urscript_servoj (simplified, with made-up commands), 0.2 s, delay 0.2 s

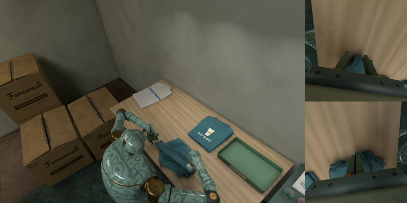R joints 89 48 -89 118 113 -106 14, 435 -191 70, 0 0 -100, -100 0 0, 2. L joints 83 64 -95 135 91 -95 13, 376 246 32, 13 0 -99, 99 0 13, 44. Torso joints 266. Base. Camera -41 -675 1428, 34 66 -67, 81 -56 -14
right: servoj([1.5570, 0.8324, -1.5530, 2.0633, 1.9773, -1.8438, 0.2456])
right: rq_move(251)
left: servoj([1.4506, 1.1173, -1.6568, 2.3634, 1.5859, -1.6529, 0.2280])
left: rq_move(153)
set_torso([0.266])
set_base([0.000, 0.000, 0.0000])

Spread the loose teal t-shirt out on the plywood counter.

right: rq_move(255)
left: servoj([1.5439, 1.0667, -1.6286, 2.2831, 1.8108, -1.7309, 0.1995])
